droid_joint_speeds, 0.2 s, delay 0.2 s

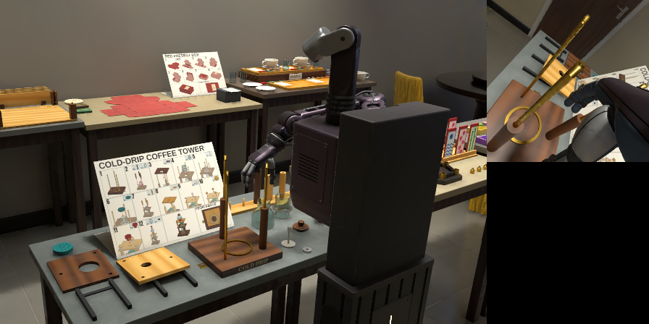R joints 96 50 -103 127 93 -43 -4, 383 -37 225, -2 3 -100, 20 98 3, 68, tips 12 -1 104, 20 80 105, 5 80 105, -8 33 55, -18 33 50. Torso joints 632. Base. Camera -735 813 777, 77 -54 -33, -57 -82 3

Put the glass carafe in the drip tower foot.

[-0.12, 0.20, -0.05, -0.51, 0.14, 0.00, -0.39, 0.15, 0.000, 0.000, 0.000, 0.000, 0.000, 0.000, 0.000, 0.000, 0.000, 0.000, 0.000, 0.000, 0.000, 0.000, 0.000, -0.003, 0.000, 0.000, 0.00]
